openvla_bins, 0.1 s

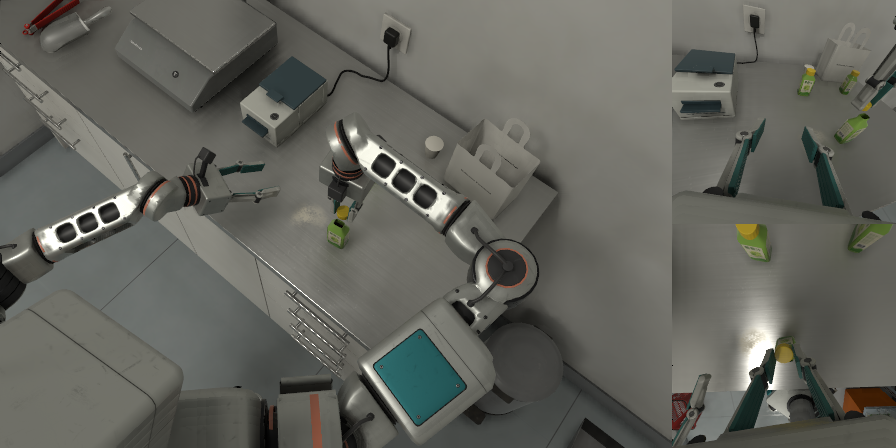R 18 -29 1185, -4 44 90, 86 47 -19, 30. L -163 -102 1239, 73 -18 66, 51 78 -36, 64. Camera 1175, 4 -44 -90

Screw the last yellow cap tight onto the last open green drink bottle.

127 130 128 128 128 128 34 128 128 128 128 128 128 114
